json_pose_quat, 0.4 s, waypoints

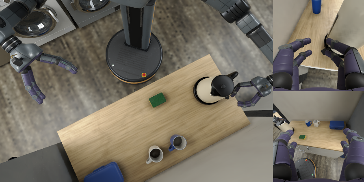R 567 -108 1342, 40 75 -52, 84 -53 -13, 151, tips 22 -87 176, 22 87 176, -22 87 176, -22 -87 176. L 320 751 982, 63 -50 -59, -62 -78 0, 45, tips 23 32 176, 22 -32 175, -22 -31 176, -22 31 176. Camera 586 230 2023, -12 -5 -99, -31 95 -1
{"right": {"position": [0.567, -0.108, 1.342], "rotation": [0.283, -0.780, -0.392, -0.397], "gripper": 0.151, "thumb": [0.022, -0.087, 0.176], "index": [0.022, 0.087, 0.176], "middle": [-0.022, 0.087, 0.176], "ring": [-0.022, -0.087, 0.176]}, "left": {"position": [0.320, 0.751, 0.982], "rotation": [0.149, 0.840, -0.296, 0.429], "gripper": 0.045, "thumb": [0.023, 0.032, 0.176], "index": [0.022, -0.032, 0.175], "middle": [-0.022, -0.031, 0.176], "ring": [-0.022, 0.031, 0.176]}}

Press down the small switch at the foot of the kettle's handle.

{"left": {"position": [0.338, 0.743, 0.954], "rotation": [0.148, 0.841, -0.294, 0.430], "index": [0.022, -0.033, 0.176], "ring": [-0.022, 0.032, 0.176]}}
